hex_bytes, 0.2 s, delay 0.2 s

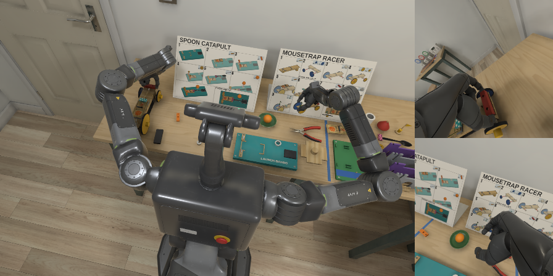R 396 815 718, -40 91 8, 20 0 98, 19, tips 15 23 124, 15 71 126, 6 43 74, -10 41 66, -22 40 59. L -263 938 936, -2 100 0, 98 2 -19, 36, tips 15 -12 124, 15 -82 125, 6 -45 63, -10 -42 56, -22 -41 51. Base. Camera 1023, 2 83 56, 100 -2 0

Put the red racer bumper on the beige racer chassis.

800800800800800800CDD800800800800800800800800800800800800800800800800800800800800800C7880181F7FD7F77E17FD800800800800800800800800800800800800
